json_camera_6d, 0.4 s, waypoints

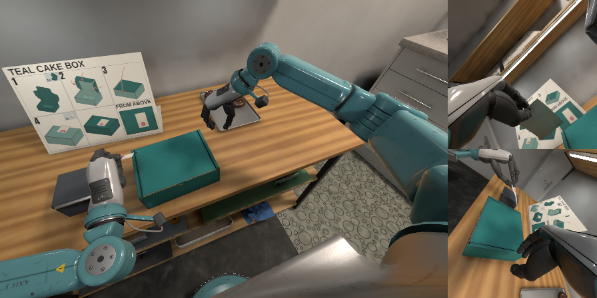R -15 -73 547, 0 63 78, -99 -8 6, 25, tips 15 27 124, 21 67 125, 4 67 125. L -262 27 431, -34 -30 89, 20 90 38, 0, tips 16 -39 123, 21 -50 125, 4 -50 124. Base. Camera 536, 0 -63 -77
{"right": {"position": [-0.015, -0.073, 0.547], "rotation": [-0.105, 0.772, -0.626, -0.994, -0.083, 0.064], "gripper": 0.025, "thumb": [0.015, 0.027, 0.124], "index": [0.021, 0.067, 0.125], "middle": [0.004, 0.067, 0.125]}, "left": {"position": [-0.262, 0.027, 0.431], "rotation": [0.918, -0.308, 0.250, 0.199, 0.903, 0.382], "gripper": 0.000, "thumb": [0.016, -0.039, 0.123], "index": [0.021, -0.050, 0.125], "middle": [0.004, -0.050, 0.124]}, "base": [0.000, 0.000, 0.000]}

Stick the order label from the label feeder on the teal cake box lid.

{"right": {"position": [-0.015, -0.073, 0.547], "rotation": [-0.105, 0.772, -0.626, -0.994, -0.083, 0.064], "gripper": 0.024, "thumb": [0.015, 0.027, 0.124], "index": [0.021, 0.067, 0.125], "middle": [0.004, 0.067, 0.125]}, "left": {"position": [-0.150, -0.011, 0.487], "rotation": [0.911, -0.319, 0.260, 0.207, 0.901, 0.381], "gripper": 0.000, "thumb": [0.016, -0.046, 0.121], "index": [0.020, -0.043, 0.123], "middle": [0.004, -0.048, 0.124]}, "base": [0.000, 0.000, 0.000]}
